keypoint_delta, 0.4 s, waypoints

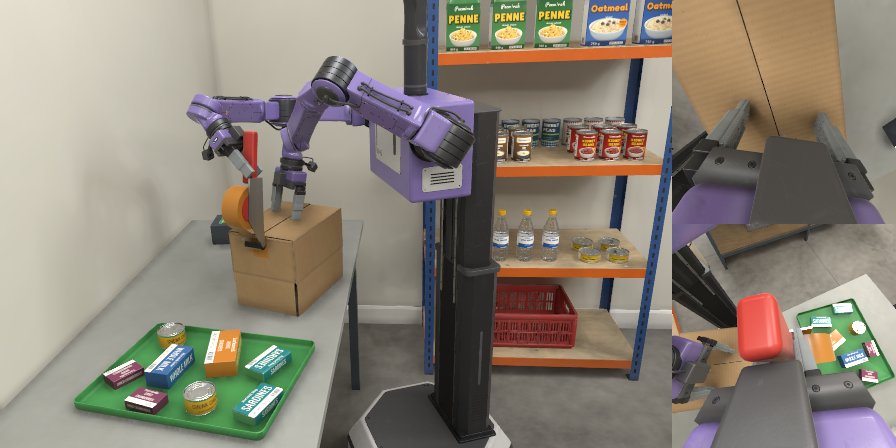R -229 374 1421, 59 68 -43, -44 -17 -88, 27. L -169 537 1574, -19 97 -14, -62 -1 78, 94. Base. Camera 777, -2 35 94, 100 4 0

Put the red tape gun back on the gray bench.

R500472497488495477512505524 L500504499497500501502498494 B500500500
